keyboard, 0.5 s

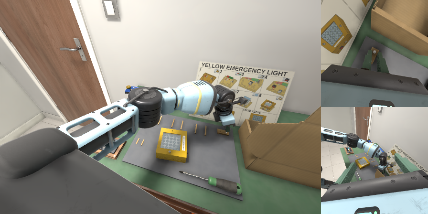R 312 67 115, -56 35 75, 63 -41 66, 110. L 324 476 394, 42 91 -1, -4 1 -100, 16. Base. Camera 1416, 0 66 75, 100 0 0

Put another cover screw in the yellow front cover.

L> d9 f14
